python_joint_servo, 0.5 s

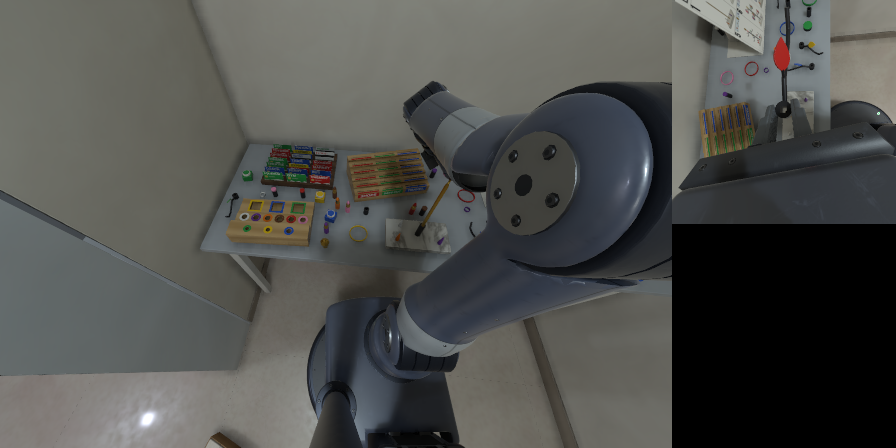R joints 3 10 99 -40 68 92, 422 -150 336, 10 -60 -80, -99 -16 0, 22. Torso joints 510. Base. Camera 10 153 742, 54 -1 -84, -1 -100 0
arm.servo_j([0.051, 0.168, 1.728, -0.693, 1.186, 1.614])
arm.gripper.move(0.022)
torso.move(0.510)
base.move(0.000, 0.000, 0.000)

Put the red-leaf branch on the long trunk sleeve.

arm.servo_j([0.051, 0.215, 1.794, -0.726, 1.100, 1.693])
arm.gripper.move(0.016)
